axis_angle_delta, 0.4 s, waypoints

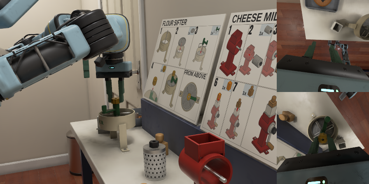R 501 73 157, 0 1 -100, -85 53 0, 27. L 453 306 219, -1 0 -100, -20 -98 0, 46. Base. Camera 207 -1016 388, 32 93 -19, 94 -33 -5

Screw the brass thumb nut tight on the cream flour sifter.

right position: -0.1 -0.1 0.0; rotation: 0.00 0.02 -1.00 47.8; gripper: 0.0
left position: -0.1 -0.1 0.1
base: 0.0 0.0 0.0
